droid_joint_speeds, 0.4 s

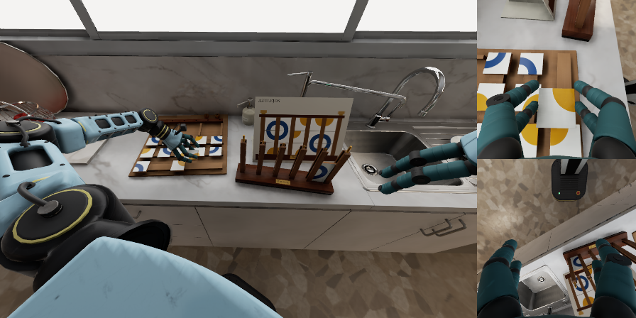R joints -37 135 68 110 -51 94 150, 380 -158 1307, 0 0 -100, 0 100 0, 112, tips 19 -66 131, 19 66 131, -19 66 131, -19 -66 131. L joints 83 92 -107 83 135 -56 3, 434 472 1012, 34 -51 -79, -83 -56 0, 50, tips 18 33 131, 19 -33 131, -19 -35 131, -19 36 131. Torso joints 834. Base. Head 32 49. Camera 120 42 1531, 56 34 -75, 52 -85 0

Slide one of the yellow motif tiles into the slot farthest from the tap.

[0.00, -0.01, 0.00, 0.00, 0.00, 0.00, 0.00, 0.00, 0.000, 0.000, 0.000, 0.000, 0.000, 0.000, 0.000, 0.000, 0.000, 0.000, 0.000, 0.000, 0.00, 0.00, 0.00, 0.01, -0.01, 0.00, 0.01, 0.55, 0.000, 0.000, 0.000, 0.000, 0.000, 0.000, 0.000, 0.005, -0.003, 0.000, -0.003, -0.002, 0.000, 0.008, 0.044, 0.000, 0.00, 0.00]
